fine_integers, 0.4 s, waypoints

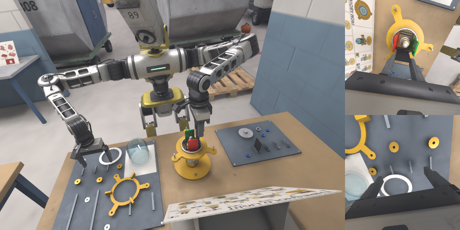R 395 -358 51, 9 1 -100, 1 -100 -1, 110. L 466 109 207, 3 0 -100, -100 1 -3, 39. Base. Camera 928 -24 676, -78 6 -63, 16 98 -10
39513,-35785,5082,-31256,-71,-1390,11000,46559,10913,20703,-22025,22157,-359,3875,0,0,0

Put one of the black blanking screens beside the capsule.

39501,-35775,5098,-31258,-69,-1393,11000,46221,11078,19363,-21733,21836,-1307,18,6,-7,-2
